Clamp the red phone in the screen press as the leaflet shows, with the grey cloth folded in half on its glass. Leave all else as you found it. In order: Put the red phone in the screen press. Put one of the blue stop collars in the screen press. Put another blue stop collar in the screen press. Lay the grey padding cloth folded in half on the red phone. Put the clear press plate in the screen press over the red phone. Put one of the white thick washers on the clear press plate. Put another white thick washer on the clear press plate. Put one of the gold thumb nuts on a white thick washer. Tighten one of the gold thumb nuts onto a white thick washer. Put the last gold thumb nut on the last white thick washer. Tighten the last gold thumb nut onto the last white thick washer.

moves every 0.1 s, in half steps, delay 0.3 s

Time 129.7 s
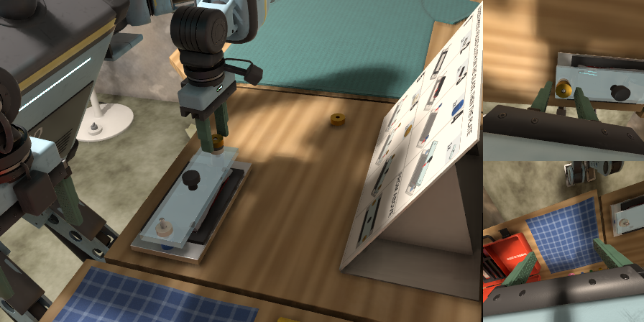C537 R431614361500600500543500590110e378583311 L475643453499600500471499404043e504590526

L500500500500436500500
hold
hold
hold
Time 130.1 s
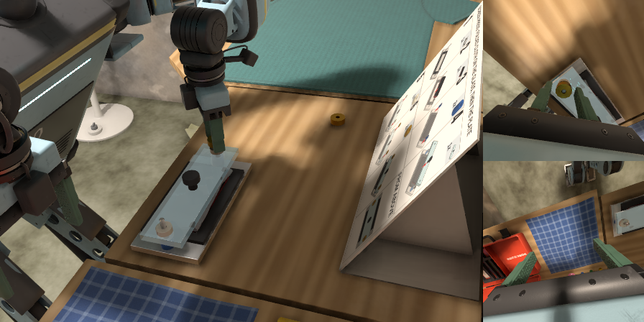C537 R431614361500600500543500590110e378583311 L476643454499600499538499407043e504590526

L500500500500500500495
hold
L500500500500500500495
hold
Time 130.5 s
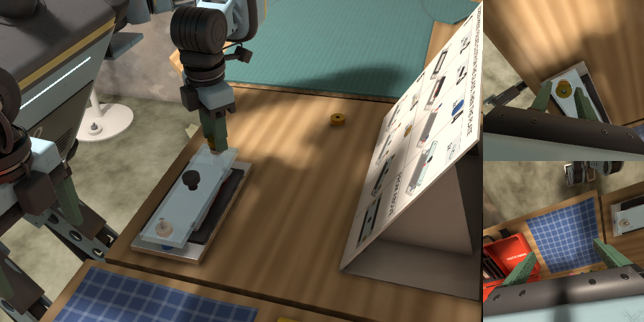C537 R431614361500600500543500590110e378583311 L476643454499600499547499412042e504589526

L500500500500500500495
hold
L500500500502500500495
hold
